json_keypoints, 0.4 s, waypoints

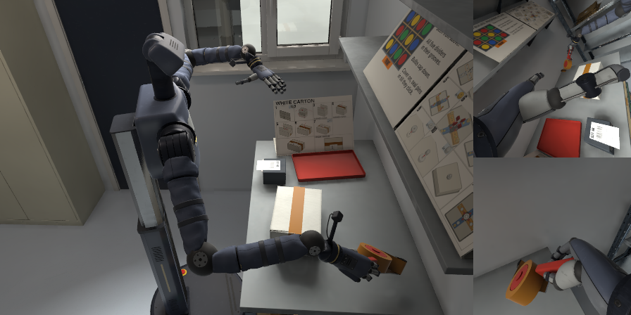R 593 -517 198, 59 39 -71, 56 -83 0, 16, tips 16 32 124, 18 63 125, 6 63 124, -12 46 112, -14 26 65. L 467 262 423, 11 -26 -96, -38 88 -28, 96, tips 123 -4 33, 27 -144 97, 4 -154 102, -17 -144 98, -39 -123 85. Base. Camera 155 -1136 1095, 9 82 -57, 98 -16 -8
{"right": {"points": [522.8, -563.6, 282.7, 583.6, -502.0, 197.7, 603.3, -531.6, 197.9], "thumb": [15.8, 32.3, 124.4], "index": [17.8, 62.5, 124.7], "middle": [5.6, 63.0, 124.4], "ring": [-12.4, 46.1, 112.4], "little": [-14.0, 25.6, 65.3]}, "left": {"points": [454.2, 292.8, 538.5, 445.4, 313.3, 407.1, 489.4, 211.0, 439.3], "thumb": [122.6, -3.8, 33.1], "index": [27.0, -143.5, 96.6], "middle": [4.2, -153.5, 101.9], "ring": [-17.5, -144.3, 97.9], "little": [-38.5, -122.9, 84.7]}, "base": [0.0, 0.0, 0.000]}

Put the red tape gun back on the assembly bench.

{"right": {"points": [519.6, -565.7, 240.8, 585.0, -509.6, 156.6, 596.8, -527.2, 156.7], "thumb": [21.8, 79.0, 99.5], "index": [20.4, 40.9, 115.9], "middle": [4.4, 52.3, 120.5], "ring": [-12.6, 57.8, 121.2], "little": [-26.0, 59.0, 108.0]}, "left": {"points": [453.6, 292.4, 538.8, 444.8, 313.0, 407.4, 488.8, 210.6, 439.6], "thumb": [122.6, -3.7, 33.0], "index": [27.0, -143.4, 97.0], "middle": [4.2, -153.3, 102.2], "ring": [-17.5, -144.4, 97.8], "little": [-38.6, -122.9, 84.7]}}
